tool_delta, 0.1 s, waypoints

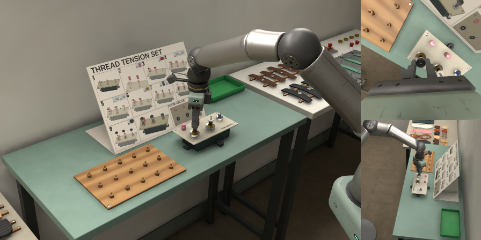R 81 727 1241, 0 100 0, 13 0 99, 24. Base. Camera 1685, 2 50 86, 100 -4 0

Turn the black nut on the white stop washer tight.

R501500499500500500494 B500500500
